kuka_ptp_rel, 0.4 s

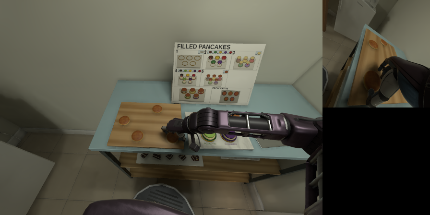R joints 82 35 -103 125 62 -44 21, 361 36 25, 0 0 -100, 21 98 0, 34, tips 12 8 93, 12 71 94, 5 37 62, -8 34 56, -18 33 50. Torso joints 642. Base. Camera 124 19 508, 61 18 -77, 28 -96 0

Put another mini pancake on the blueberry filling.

PTP_REL {A1 -2.05, A2 -0.36, A3 -0.60, A4 -1.10, A5 -2.26, A6 0.67, A7 -0.02}
GRIP(27.2)
SET_thumb({thumb_x -0.2, thumb_y 2.1, thumb_z -1.6})
SET_index({index_x -0.1, index_y -1.1, index_z -1.3})
SET_middle({middle_x 0.5, middle_y -0.4, middle_z -1.2})
SET_ring({ring_x 0.0, ring_y -0.7, ring_z -1.3})
